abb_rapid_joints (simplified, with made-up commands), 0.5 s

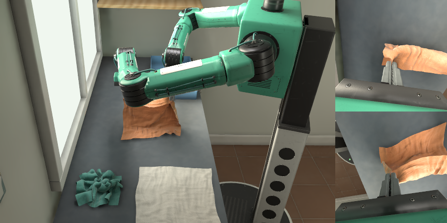R joints 75 20 -98 115 71 -85 -11, 418 -5 958, -1 0 -100, 95 30 -1, 2. L joints 74 23 -89 87 76 -84 -7, 610 64 956, -1 1 -100, -95 -32 1, 2. Torso joints 755. Base. Camera 74 1309 1782, 22 -80 -55, -96 -29 3
T_ROB_R: MoveAbsJ [74.6,20.5,-98.0,115.1,71.3,-84.5,-11.1], v10, fine, tool0;
T_ROB_R: g_MoveTo 2.0;
T_ROB_L: MoveAbsJ [74.1,22.7,-89.3,86.7,75.7,-84.3,-6.6], v10, fine, tool0;
T_ROB_L: g_MoveTo 2.1;
Set_torso [754.6];
Set_base [0.0,0.0,0.0];

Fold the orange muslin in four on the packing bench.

T_ROB_R: MoveAbsJ [72.5,25.4,-100.2,114.6,67.9,-81.3,-15.2], v150, fine, tool0;
T_ROB_R: g_MoveTo 0.0;
T_ROB_L: MoveAbsJ [72.4,16.9,-91.1,79.3,74.4,-81.3,-7.4], v150, fine, tool0;
T_ROB_L: g_MoveTo 3.8;
Set_base [-0.1,0.2,0.0];
